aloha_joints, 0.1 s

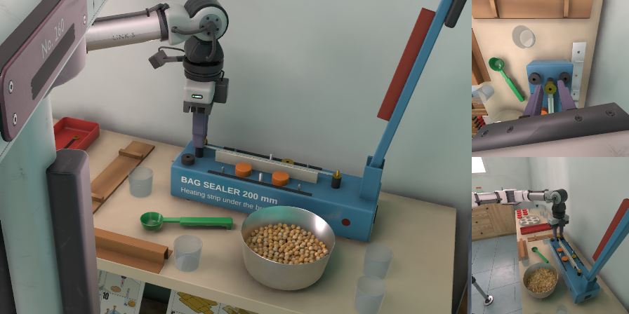R joints -20 84 83 91 -84 -97 -157, 741 -239 114, 1 0 -100, 100 -7 1, 29. Torso joints 613. Base. Camera -300 -310 710, 85 0 -52, 4 -100 7
[-0.342, 1.461, 1.455, 1.593, -1.458, -1.688, -2.742, 0.27, 0.613, 0.000, 0.000, 0.000]

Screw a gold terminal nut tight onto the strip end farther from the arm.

[-0.342, 1.456, 1.450, 1.592, -1.453, -1.692, -2.819, 0.08, 0.613, 0.000, 0.000, 0.000]
